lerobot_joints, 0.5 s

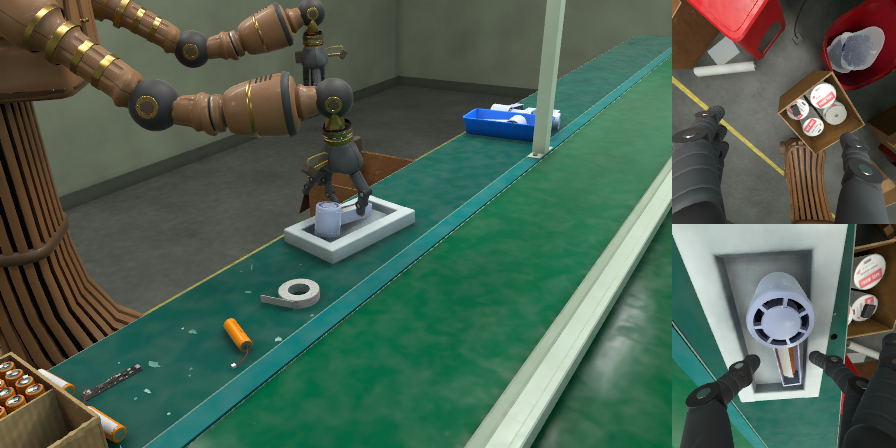R joints 45 12 50 16 -91 -135, 699 -338 814, 9 11 -99, -61 79 3, 56, tips 0 -37 145, 23 103 129, 0 37 146, -23 102 129. L joints 50 0 58 0 -108 90, 699 237 910, 0 0 -100, 0 -100 0, 126, tips 0 76 145, 23 -74 147, 0 -74 147, -23 -74 147. Torso joints 762. Camera 548 -1466 1307, 10 90 -43, 99 -13 -5
{"right_j1.pos": 44.5, "right_j2.pos": 12.2, "right_j3.pos": 49.8, "right_j4.pos": 15.8, "right_j5.pos": -90.5, "right_j6.pos": -135.2, "right_grip.pos": 44, "right_thumb_x.pos": 0.0, "right_thumb_y.pos": -37.1, "right_thumb_z.pos": 145.1, "right_index_x.pos": 23.0, "right_index_y.pos": 102.6, "right_index_z.pos": 129.0, "right_middle_x.pos": 0.0, "right_middle_y.pos": 36.6, "right_middle_z.pos": 146.5, "right_ring_x.pos": -23.0, "right_ring_y.pos": 102.2, "right_ring_z.pos": 129.5, "left_j1.pos": 49.9, "left_j2.pos": 0.0, "left_j3.pos": 58.1, "left_j4.pos": 0.0, "left_j5.pos": -108.0, "left_j6.pos": 90.0, "left_grip.pos": 100, "left_thumb_x.pos": 0.0, "left_thumb_y.pos": 75.8, "left_thumb_z.pos": 144.9, "left_index_x.pos": 23.0, "left_index_y.pos": -74.1, "left_index_z.pos": 146.5, "left_middle_x.pos": 0.0, "left_middle_y.pos": -74.1, "left_middle_z.pos": 146.5, "left_ring_x.pos": -23.0, "left_ring_y.pos": -74.1, "left_ring_z.pos": 146.5, "t1.pos": 762.2}

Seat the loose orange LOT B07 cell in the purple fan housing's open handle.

{"right_j1.pos": 45.8, "right_j2.pos": 13.1, "right_j3.pos": 58.8, "right_j4.pos": 16.7, "right_j5.pos": -100.5, "right_j6.pos": -133.0, "right_grip.pos": 53, "right_thumb_x.pos": 0.0, "right_thumb_y.pos": -43.5, "right_thumb_z.pos": 145.1, "right_index_x.pos": 23.0, "right_index_y.pos": 102.5, "right_index_z.pos": 129.1, "right_middle_x.pos": 0.0, "right_middle_y.pos": 40.8, "right_middle_z.pos": 146.5, "right_ring_x.pos": -23.0, "right_ring_y.pos": 101.9, "right_ring_z.pos": 129.5, "left_j1.pos": 49.9, "left_j2.pos": 0.0, "left_j3.pos": 58.0, "left_j4.pos": 0.0, "left_j5.pos": -108.0, "left_j6.pos": 90.0, "left_grip.pos": 100, "left_thumb_x.pos": 0.0, "left_thumb_y.pos": 75.8, "left_thumb_z.pos": 144.8, "left_index_x.pos": 23.0, "left_index_y.pos": -74.1, "left_index_z.pos": 146.5, "left_middle_x.pos": 0.0, "left_middle_y.pos": -74.1, "left_middle_z.pos": 146.5, "left_ring_x.pos": -23.0, "left_ring_y.pos": -74.1, "left_ring_z.pos": 146.5, "t1.pos": 762.3}
